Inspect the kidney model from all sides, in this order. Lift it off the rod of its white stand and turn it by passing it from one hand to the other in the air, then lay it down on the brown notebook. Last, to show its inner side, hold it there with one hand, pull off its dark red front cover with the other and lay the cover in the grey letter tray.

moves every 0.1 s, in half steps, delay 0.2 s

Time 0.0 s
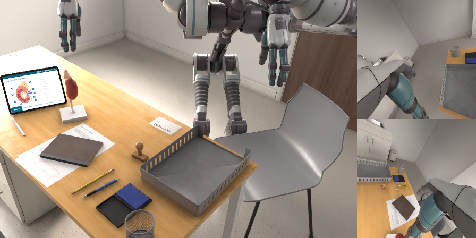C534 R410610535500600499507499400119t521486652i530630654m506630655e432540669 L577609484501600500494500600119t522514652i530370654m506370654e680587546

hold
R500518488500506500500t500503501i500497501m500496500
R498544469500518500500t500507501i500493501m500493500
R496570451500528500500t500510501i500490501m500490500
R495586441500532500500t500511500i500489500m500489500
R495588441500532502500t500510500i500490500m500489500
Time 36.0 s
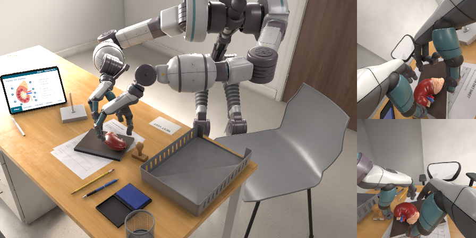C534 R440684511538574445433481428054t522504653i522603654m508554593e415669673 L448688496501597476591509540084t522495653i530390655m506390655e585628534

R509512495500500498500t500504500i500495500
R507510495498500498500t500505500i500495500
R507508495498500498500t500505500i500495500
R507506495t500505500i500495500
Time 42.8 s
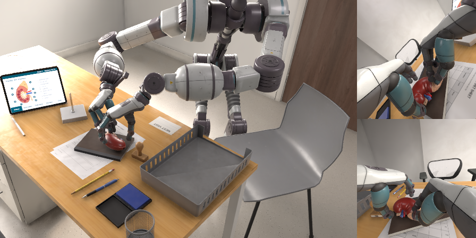C534 R440692509539573444433481429000t520545652i528561654m509554585e416672672 L449692496487596475588523542080t521492653i530392655m506391654e594638533

R505538493 Lm500501500
hold
L497506494502500500500
hold
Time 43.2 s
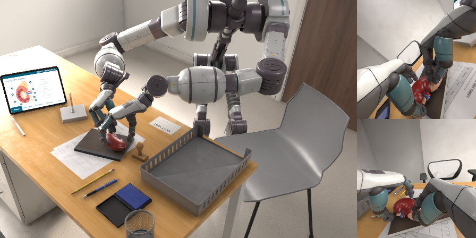C534 R440692509539572443433480429000t520545652i527560654m509554585e417673672 L449693496483595474587527541080t521492653i530392655m506392655e595640533

hold
hold
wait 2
L497508492
L495510491
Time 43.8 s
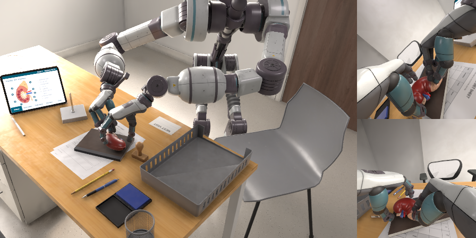C534 R440692509539572442433480429000t520545652i527560654m509554585e417673672 L449693496483595475587527542080t521492653i530392655m506392655e595640533

hold
Rt500503499
hold
Li500499500
L497506494500502500500t500499500i500501500m500501500
L495510491498504502500t500495500i500503500m500502500
L495510491498504502500t500497500m500503500
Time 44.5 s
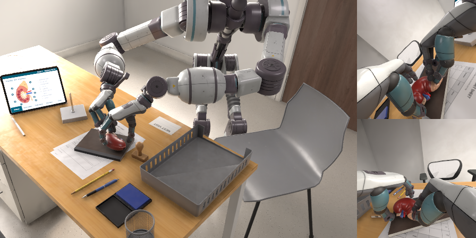C534 R440692509539572442433480429000t520544652i527560654m509554585e417673672 L449693495483595474587527541080t521492653i530392655m506392655e595641533

L497510494t500496500i500504500m500505500
Lt500496500i500504500m500505500
Ri500506501 Li500499500m500505500
Rt500503499 Lt500496500i500499500m500505500
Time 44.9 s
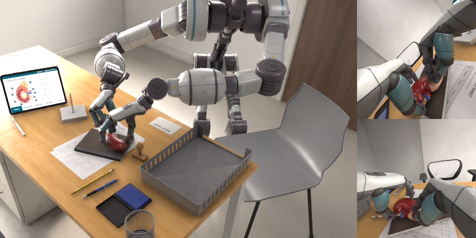C534 R440692509539572442433480429000t520544652i527560654m509554585e417673672 L449694495482595474588528539072t521488653i530395655m506397655e595641533

Lt500502500m500505500
Ri499506501 Lt500502500m500505500
Ri499506501 Lm500505500
Ri499506501 Lt500498500m500501500
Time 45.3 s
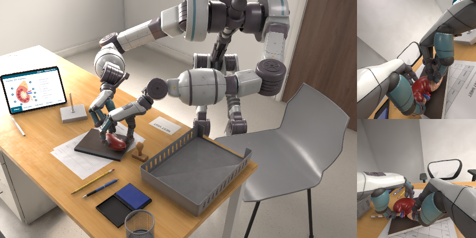C534 R440692509539572442433480429000t520544652i528560654m509554585e417673672 L449694495482595474588528539069t521488653i530394655m506403655e595641533

Ri499506501 Lt501488499i500507500m500503499
Ri499506501 Lt502478498i500513499m500506498
Ri499506501 Lt502479498i500513499m500507498
Lt502481498i500514499m500509498
Lt501486498i500511499m500508499
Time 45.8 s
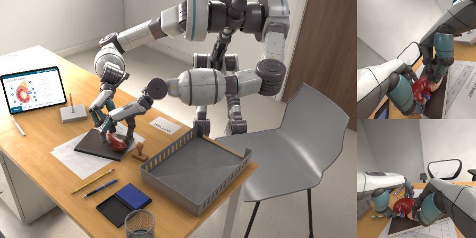C534 R440692509539572442433480429000t520544652i528560654m509554585e417673672 L449694495482595474588528539061t521482653i530397655m506405654e595641533

Lt501491499i500508499m500505499
Lt500496500i500504500m500503500
L499508496502502500500
L499504496
L498500498
L500496500
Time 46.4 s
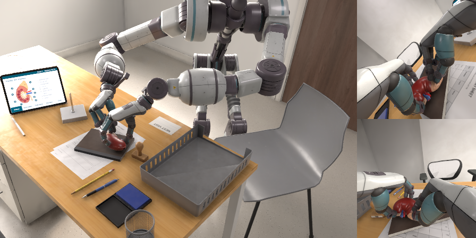C534 R440692509539572442433480429000t520544652i528560654m509554585e417673672 L449694495481595474588528539062t521483653i530397655m505405654e595641533

L500494500
L500496498t500495500i500505500m501504500e502488496
Lt501495500
Li500504500m500504500
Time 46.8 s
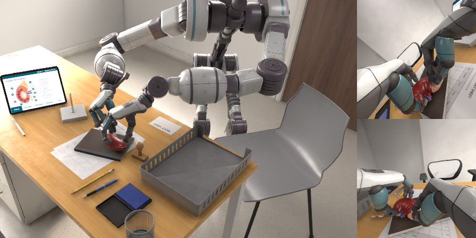C534 R440692509539572442433480429000t520544652i528560654m509554585e417673672 L449691495481595474588528539053t521478653i530401655m506409654e596640533

Lt500497499
hold
Lt500501500i500500499m500500499
Lt500507501i500496500m500493500
Lt500513501i500492500m500486500
Lt500514500i500491500m500485500
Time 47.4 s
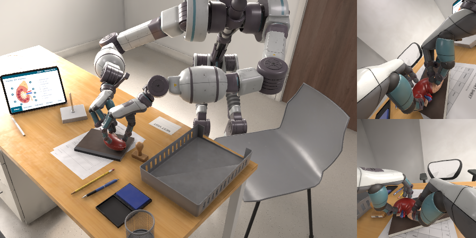C534 R440692509539572442433480429000t520544652i528560654m509554585e417673672 L449692495481595474588528539055t522479653i530401654m506406655e596639532

hold
Lm500496500
hold
hold
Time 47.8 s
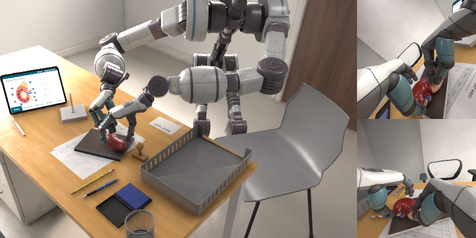C534 R440692509539572442433480429000t520544652i528560654m509554585e417673672 L449692495481595474588528539077t521490653i530393654m506393655e596639532

L497510494
L495516491
L495522491
L495524491
L495518493
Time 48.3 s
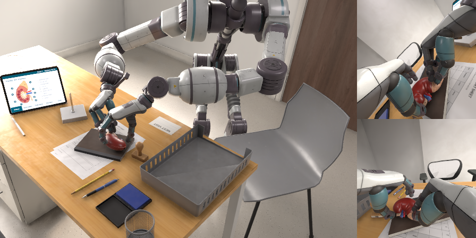C534 R440692509539572442433480429000t520544652i528560654m509554585e417673672 L449693495481595474588528539077t521490653i530393654m506393655e595640533

L497512494
hold
Lt500498500i500501500
Lt500495500i500505500m500504500
L497510494t500494500i500506500m500505500
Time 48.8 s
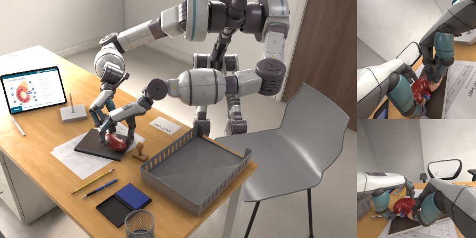C534 R440692509539572442433480429000t520545652i528560654m509554585e417673672 L449694495482595475588527539076t521490653i530394654m506393655e595641533

Lt500494500i500501500m500505499
Lt501500500m500505499
Lm500505500
hold
Lm500504500
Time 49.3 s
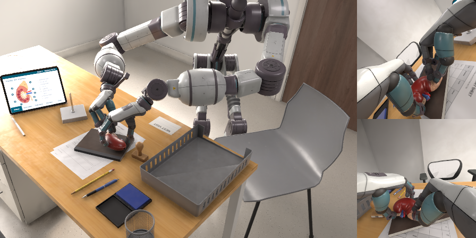C534 R440692509539572442433480429000t520545652i528560654m509554585e417673672 L448695494481595474588528539069t521487653i530395654m506401654e595641533

Lm500505500
Lt501494500i500504500m500501500
Ri499505501 Lt501484499i500511500m500504499
Lt502474497i500516499m500507498
Lt503473497i500517499m500508498
Lt503472496i500519498m501510498
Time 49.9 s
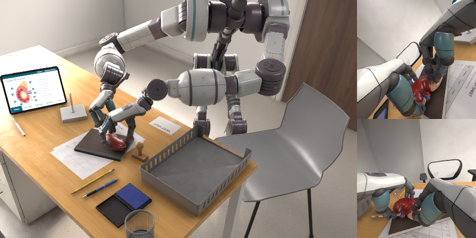C534 R440692509539572442433480429000t520545652i528560654m509554585e417673672 L448695494481595474588528539065t520485653i530396654m505404654e595641533

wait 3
L499506496
L498502498
hold
Ri499506501
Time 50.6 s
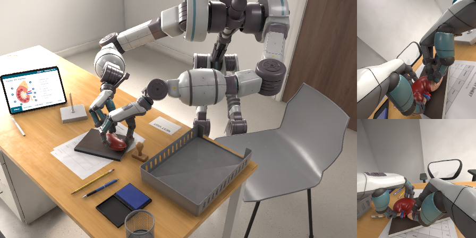C534 R440692509539572442433480429000t520544652i528560654m509554585e417673672 L449694494481595474588528539062t521483653i530397654m506405654e595641533

Ri499506501
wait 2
L498502498
L498500498
L498502498t502478497i499517499m500507499
Lt501485498i499513499m500504499
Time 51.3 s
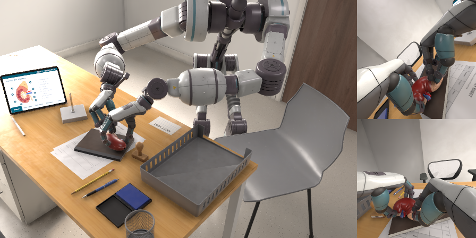C534 R441692509539572442433480429000t520544652i528560654m509554585e417673672 L449693495481595474588528539057t521480653i530399654m506407654e595641533

Lt501490499i499509499m500503499
Ri499506501 Lt500495500i500506500m500501500
Lt500499500i500503500m501500500
L498504498
L498502498
Lt500495500i501506500m500503500
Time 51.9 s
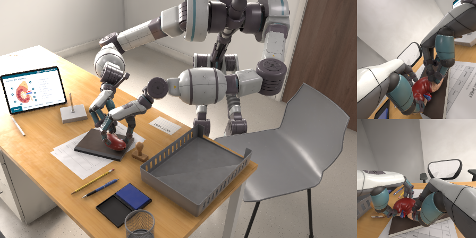C534 R440692509539572442433480429000t520544652i528560654m509554585e417673672 L449693495481595474588528539059t521482653i529398655m506406654e596641533

hold
Lt500495500i501506500
Lm500503500
hold
L499504496t500495499i500506499
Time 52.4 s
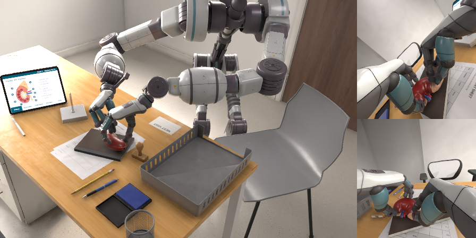C534 R440692509539572442433480429000t520545652i528560654m509554585e417673672 L449692495481595474588528539055t521480653i530401655m506408655e596640533

hold
L499504496m500503499
R503538494 Lt500496500i500505500m500503499
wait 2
Lt500498500i500503500m500502500
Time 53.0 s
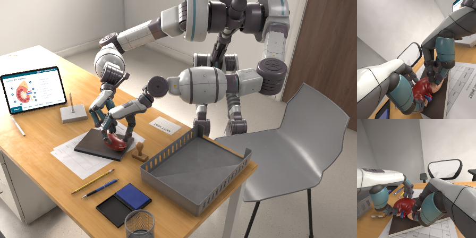C534 R441692509539572442433480429000t520544652i528560654m509554585e417673672 L449692495481595474588528539053t521478653i530402655m506408655e596640533

Ri499507501 Lt500500499i500500499m500500499
Lt500501500i500499500m500499500
Lt500501500i500499500
Lt500502500i500499500m500499500
Lt500502500i500499500m500498500
Lt500505500i500495500m500494500
Lt500508500i500492500m500488500
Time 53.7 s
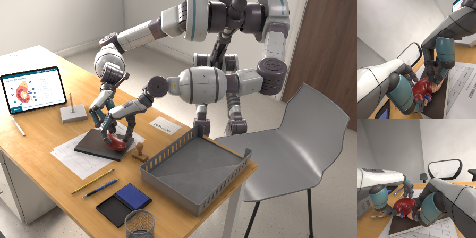C534 R441692509539572442433480429000t520545652i528560654m509554585e417673672 L449692495481595474588528539057t521480653i530400654m506406655e596640533

Lt500511500i500490500m500486499
Lt500512500i500489500m500487499
Lt500510500i500491500m500490499
Li500496500m500494500
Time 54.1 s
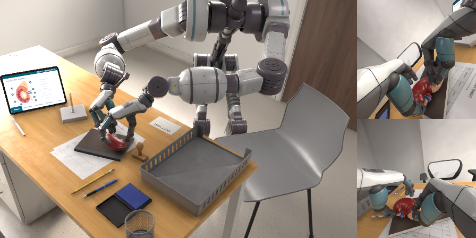C534 R441692509539572442433480429000t520545652i528560654m509554585e417673672 L449692495481595474588528539080t521491653i530389655m506392654e596640533

hold
Li500502500
L499506496498504498500i500502500
L497506496497514496500
L497506496497522494500e500498500
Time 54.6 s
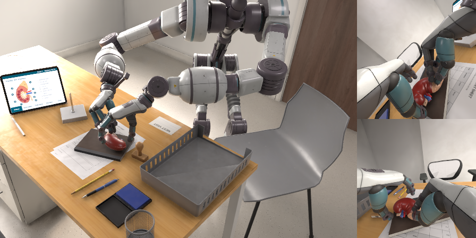C534 R441692509539572442433480429000t520545652i528560654m509554585e417673672 L449692495481595474588528539090t521497653i530386655m506386654e596640533

L497508496497526494500e500502500
L497508496497526494500e498498500
L497508494497524494500e496488499
L496508498497524492500e492484499
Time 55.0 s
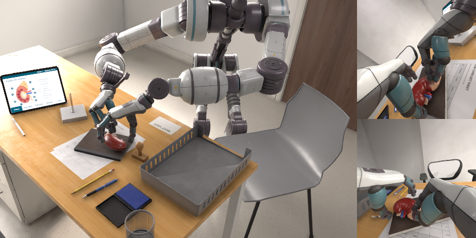C534 R441692509539572442433480429000t520545652i528560654m509554585e417673672 L449692495481595474594525523090t521497653i530386655m506386654e596639532

L497508496497524492500e490488501
Ri499506501 L497510494499520494500t501499500i500501500m500501500e492494501
L495514491
L495522493
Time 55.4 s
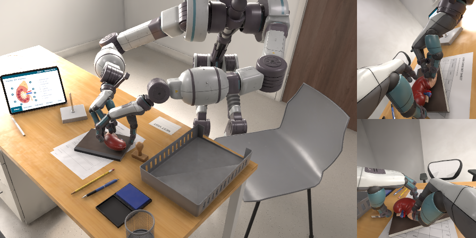C534 R441692509539572442433480429000t520545652i528560654m509554585e417673672 L449693495482595474598520505090t521497653i530387655m506386654e594636532

L495522493500500500500
L495518493
Li500501500
hold
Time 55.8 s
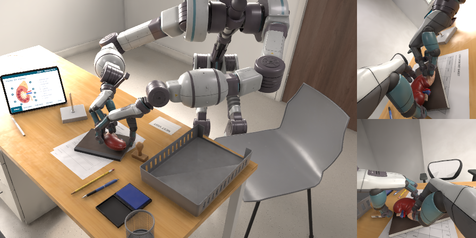C534 R441692509539572442433480429000t520545652i528560654m509554585e417673672 L448696495481595475598520504089t521496653i530387654m506387654e593638533

hold
Lt500495500i500504500m500504500
Lt500493500i500506500m500505500
Li500501500m500505500
Lt500494500m500505500
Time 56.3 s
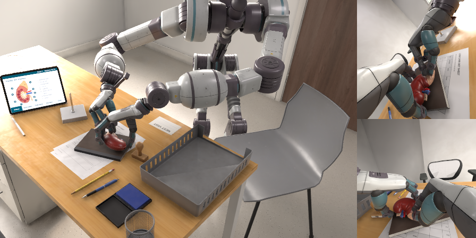C534 R441692509539572442433480429000t520545652i528560654m509554585e417673672 L448696494482595474598520504083t522493653i530389654m506390654e593638533

Lt500499500m500505500
Lm500505500
Lm500505500
Lm500505500
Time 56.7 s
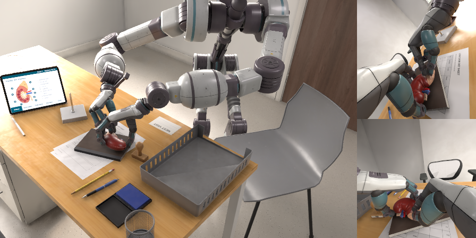C534 R441692509539572442433480429000t520545652i528560654m509554585e417673672 L448696494482595474598520504078t522491653i530388654m506397654e593638533

Ri499506501 Lm500505500
Lt500489501i500507501m500502500
L499506496t500479499i500513500m500504499
Lt501470497i500518500m500507498
Lt501472497
Lt501472497i500519500m500509499
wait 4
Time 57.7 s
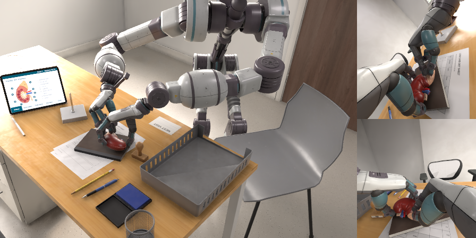C534 R441692509539572442433480429000t520545652i528560654m509554585e417673672 L448696494482595474598520504073t522488653i530390655m505400654e593638533

hold
L498508498
hold
hold
L498504498
L498500498
L498500498
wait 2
L498498500
L500496500
hold
Rt501508498i500502500m500500501 L498496500
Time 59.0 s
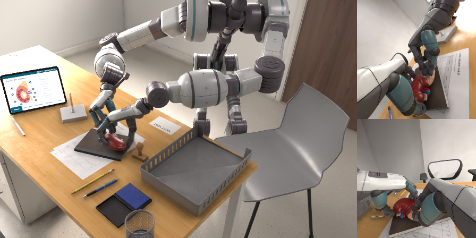C534 R441692509539572442433480429000t520544652i528559654m509554585e417673672 L448696495482595474598520504073t522488653i530390655m505400655e594638533

Rt502518495i501492496
Rt504527491i503482491m500501498 Lt499473496i499520499m501508498
Rt504524492i502485492m500500496
Rt503519495i501489495
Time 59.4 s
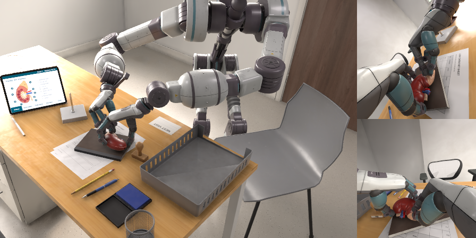C534 R441692509539572443433480429000t520546652i528559653m509555585e417673672 L448695495482595474598520504072t522488654i530390655m505400655e594638533

Rt504514497i502492497m500500499 L498496498
Rt503509499i501497499m500500501 L498494498
R503540494506500499500t502506499i499499500m500500503
Rm500500504
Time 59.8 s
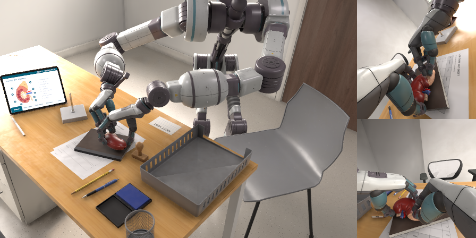C534 R441691509540572443433480429000t519547653i527560654m509555583e417673672 L449695495482595474598520504072t522488653i529390655m505400654e594638533

Rt503508498i499498499
Rt503507499i499501500m500500503
Rt503508499i499500500 L498496498
R501542494t504513497i500495498 L498494500
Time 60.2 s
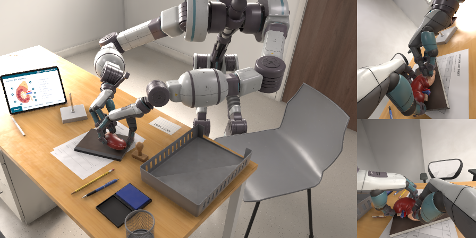C534 R441691509540572443433480429000t519547653i526560654m509554587e416672672 L449695495482595474598520504072t522487653i529390655m505400654e594638533

Rt504514496i500494498m500500499 L500492500t498473496i500519499m502508499
Rt504511497i500498499
Rt504512497i500496499
Rt503505499i499505501m500500502 L498496498
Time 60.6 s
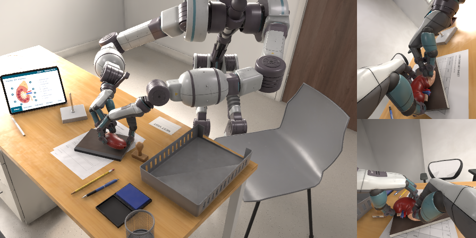C534 R441692509540572443433480429000t518546654i527558653m509554586e416672672 L449694495482595474598520505072t522487653i529390655m506400654e594637533

Rt503505499i498506502
Rt503506499i499504501m500500504
Rt504520494i501491496m500500499 L498496500
Ri501490496m500500497 L498494500t497475496
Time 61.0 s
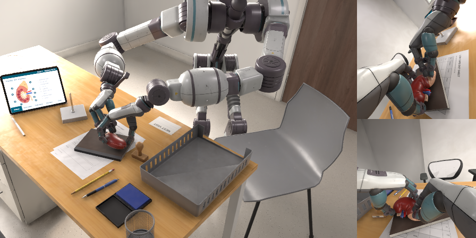C534 R441691509540572443433480429000t518546654i526559653m509554589e416672672 L449694495482595474598520505071t522486653i529390655m506399655e594637533

Rt504521493i501489496
Rt505521493m500500496 L500496498
Ri502485494 Lt498479497i501522498m500511498
Rt505516495i502490496 Lt499487498m499513497
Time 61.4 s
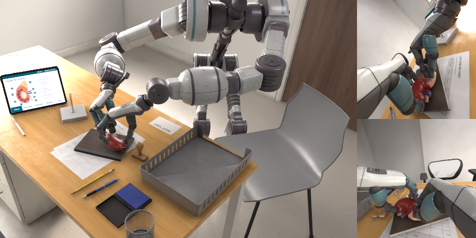C534 R441691509540572443433480429000t517548654i526559653m509554585e416672672 L449692496482595474598520505054t520474652i529396655m507402655e594636532

Rt505511497i501495498 L499506496t499492499i501512499m500509498
R499538496t505510498i501497499m500500502 L502498496502496502500t500497499i500503500m500502499
R499534496t504511497m500500503 L504490499504490502500t500500499i500497500m501498500e513486496
R501532494m500500503 L504492497503482504500t501503500m501494501
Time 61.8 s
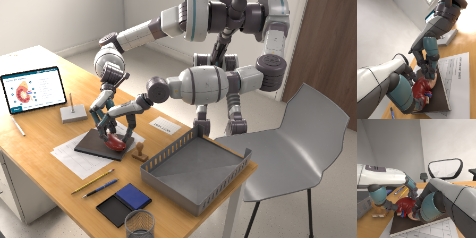C534 R441692509540572443433481428000t518546654i527558653m509554584e416672672 L449691496482595475598520506047t520472652i530401654m506407654e595636532

R501528494m500500502 L502494496505476505500t501507501i500494500m500494501
R503526494 L502498496505474507500t501512501i500493500m500493500
R503524494m500500501 L501498496505474507500t501515501i500491500m499492499
R502522496 L501500496505472507500t501514501i500492500m499492499
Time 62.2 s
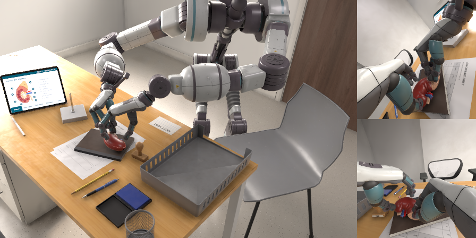C534 R441692509540572443433481429000t518546654i527558653m509554587e416672671 L450688496482595475594524524065t521480652i529393654m507398655e597635532

R503520494 L500502498505472507500i500496500
L502502496505476505500i501500500e500514502
R503518494 L502500496503480504500i500502500
R502518496 L501502496502488502500i500503500
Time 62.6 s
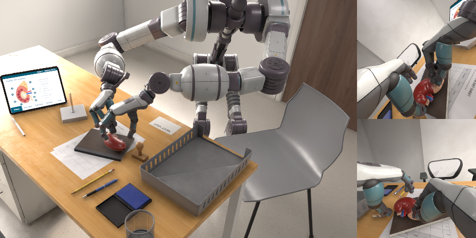C534 R441692509540573444433481429000t518546654i527558653m509554588e416672671 L451688496482595475588527540082t521492653i530387654m506392654e597639532

Li500503500
Li500503500
L498504498500500500500
hold
hold
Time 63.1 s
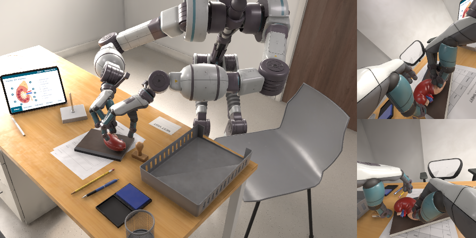C534 R441692509540573444433482429000t518546654i527559653m509554588e416672671 L451688496482595475585528545080t522492653i530391654m506392654e597640532

L498502498t500503501i499497501m500506499
Lt500509501i497490501m500526489
Lt500515500i494485500m502549463
Lt500516499i493487499m503545452
Lt500513498i495490498m503526453
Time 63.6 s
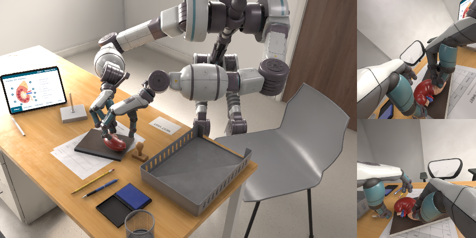C534 R441692509540573444433482429000t518546654i527559653m509554588e416672671 L451688496482595475585528545080t521501654i527381655m506420641e597640532

Li498494498
hold
Rt503511497i500498499 Lm500500496
Lt500499501i499502501
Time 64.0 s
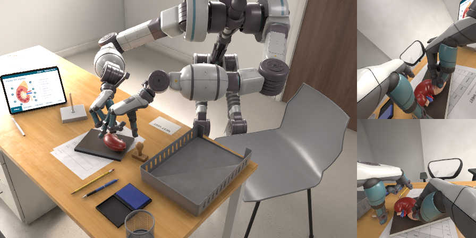C534 R441692509540573444433482429000t518546654i527559653m509554588e416672671 L451688496482595475585528545084t521513652i522372653m509446595e597640532

Lt500495501i499505501
Ri500498499 Lt500492501i499509501
Lt500489501i500510501
Rt504512497i500497499 Lt500488501i500510500
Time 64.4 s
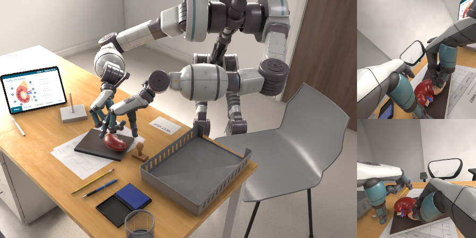C534 R441692509540573444433482428000t518546654i527558653m509554588e416672671 L451688496482595475585528545078t521510653i521378655m509446593e597640532

Li500510500
Li500510500
Lt500499498i500511495
Lt500496499i501510492
